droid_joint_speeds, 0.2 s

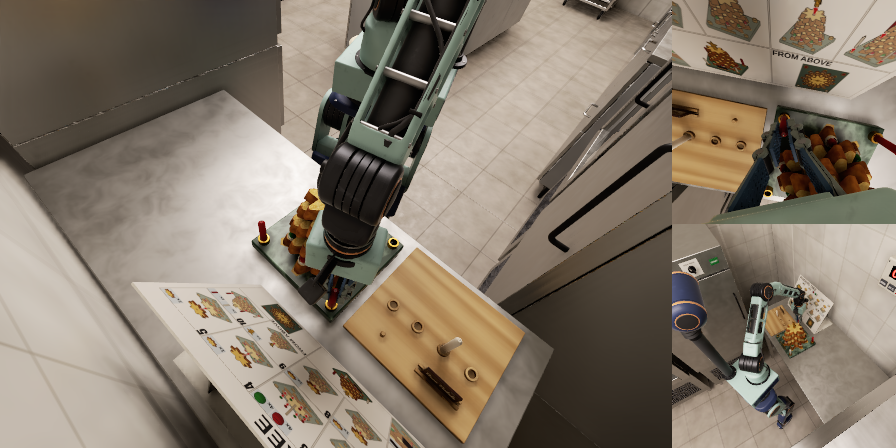R joints -28 47 -24 90 24 48 -13, 568 119 92, 0 2 -100, 13 -99 -2, 13. Torso joints 431. Base. Camera 781 153 608, -55 -14 -82, -40 91 11

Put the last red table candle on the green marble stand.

[0.01, 0.02, 0.01, 0.00, 0.01, -0.03, -0.01, 0.92, 0.000, 0.000, 0.000, 0.00]
